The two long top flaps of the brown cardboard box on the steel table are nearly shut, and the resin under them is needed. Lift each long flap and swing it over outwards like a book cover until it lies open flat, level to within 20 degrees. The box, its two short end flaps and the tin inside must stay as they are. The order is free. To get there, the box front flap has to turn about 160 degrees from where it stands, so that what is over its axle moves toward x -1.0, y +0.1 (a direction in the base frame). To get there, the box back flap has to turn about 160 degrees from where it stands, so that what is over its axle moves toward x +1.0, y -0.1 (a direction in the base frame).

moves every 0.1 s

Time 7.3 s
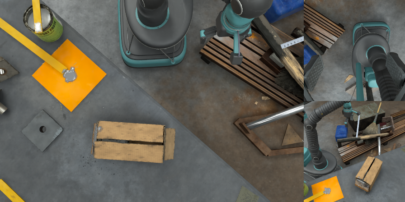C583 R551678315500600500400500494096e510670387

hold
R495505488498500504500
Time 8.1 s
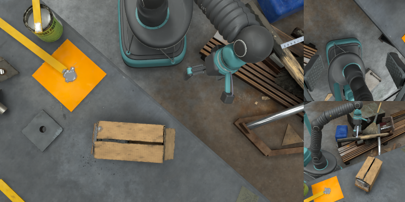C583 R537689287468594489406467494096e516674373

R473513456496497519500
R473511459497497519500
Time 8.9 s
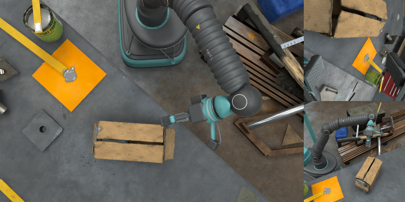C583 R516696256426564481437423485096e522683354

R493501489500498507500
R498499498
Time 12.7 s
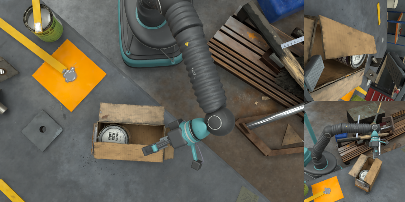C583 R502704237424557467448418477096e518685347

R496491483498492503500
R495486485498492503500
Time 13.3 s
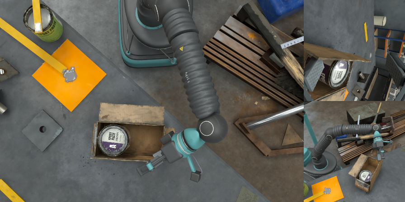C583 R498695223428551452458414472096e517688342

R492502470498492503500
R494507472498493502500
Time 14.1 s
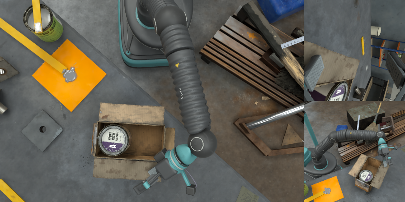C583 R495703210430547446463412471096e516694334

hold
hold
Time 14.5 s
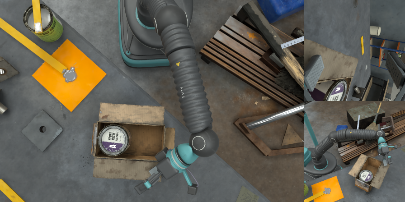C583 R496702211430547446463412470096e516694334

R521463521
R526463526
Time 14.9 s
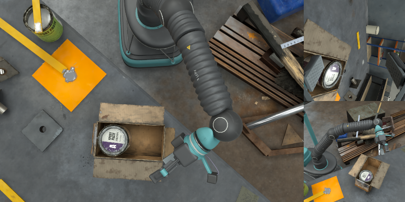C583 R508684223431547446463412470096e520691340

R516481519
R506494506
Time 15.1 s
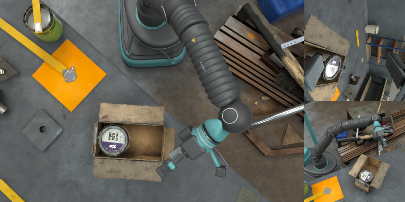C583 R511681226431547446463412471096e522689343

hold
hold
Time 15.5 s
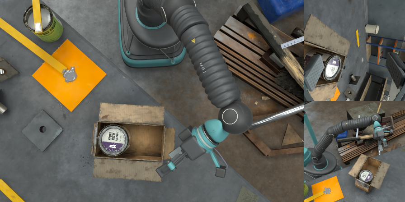C583 R511681226431547446463412471096e522689342

hold
hold
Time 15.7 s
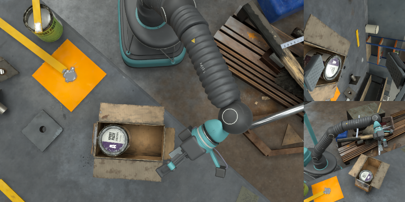C583 R511681226431547446463412471096e522689342

hold
hold
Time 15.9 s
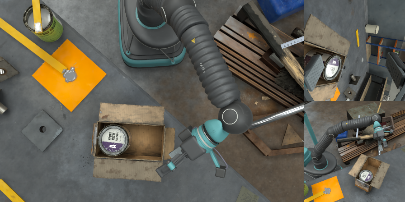C583 R511681226431547446463412471096e522689342

hold
hold
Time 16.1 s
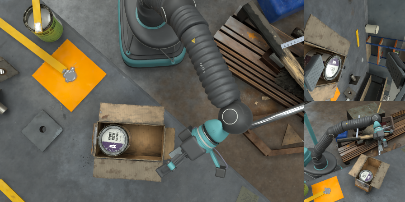C583 R511681226431547446463412471096e522689342

hold
hold
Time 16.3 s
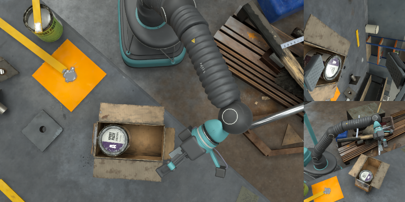C583 R511681226431547446463412471096e522689342

hold
hold
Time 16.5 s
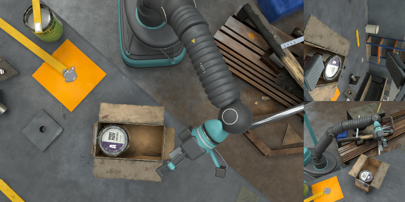C583 R511681226431547446463412471096e522689342

done
